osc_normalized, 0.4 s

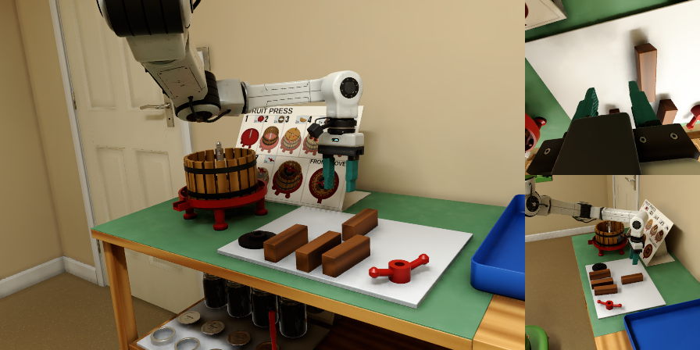R 820 -12 108, -11 1 -99, -4 -100 0, 48. Base. Camera -77 -497 391, 76 61 -24, 61 -79 -7

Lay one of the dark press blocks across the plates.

[-0.009, -0.345, -0.159, 0.002, 0.032, 0.036, -0.02, 0.000, 0.000, 0.000]
